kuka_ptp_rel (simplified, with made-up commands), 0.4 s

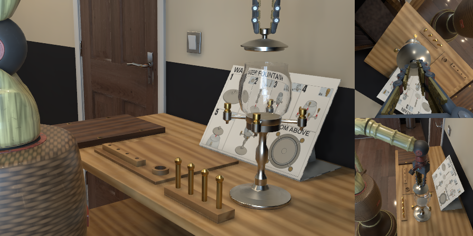R joints -1 9 18 81 1 73 -67, 615 10 417, 0 1 -100, -92 39 0, 22. Torso joints 266. Camera 158 -968 446, 24 94 -23, 97 -25 0

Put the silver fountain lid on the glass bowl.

PTP_REL {A1 0.40, A2 0.15, A3 0.81, A4 0.74, A5 0.00, A6 -1.75, A7 -0.40}
GRIP(13.9)
